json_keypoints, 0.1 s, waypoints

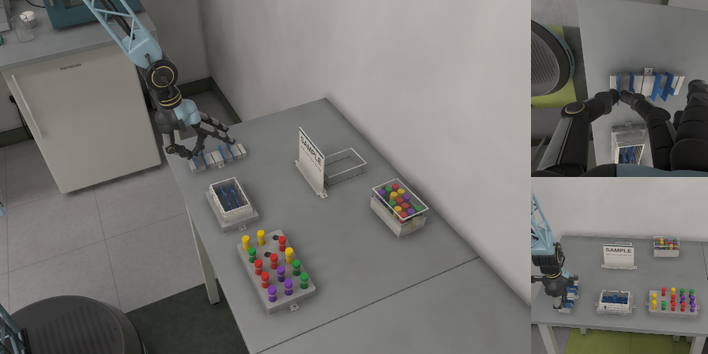R 643 7 62, 14 -2 -99, 98 -12 14, 0, tips 0 -11 175, 30 115 165, 0 9 177, -30 114 166. Base. Camera 349 -1009 910, 34 65 -68, 86 -50 -5
{"arm": {"points": [626.0, 8.8, 180.9, 633.2, 7.8, 60.7, 652.9, 5.4, 63.5], "thumb": [0.0, -11.5, 175.1], "index": [30.3, 115.2, 164.9], "middle": [0.0, 8.5, 177.3], "ring": [-30.3, 113.9, 166.0]}, "base": [0.0, 0.0, 0.000]}

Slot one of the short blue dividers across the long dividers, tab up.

{"arm": {"points": [626.1, 5.1, 224.9, 633.0, 2.5, 104.7, 653.2, 0.1, 107.7], "thumb": [0.0, -1.6, 171.5], "index": [30.3, 107.4, 170.3], "middle": [0.0, -4.2, 171.0], "ring": [-30.3, 104.8, 171.4]}}
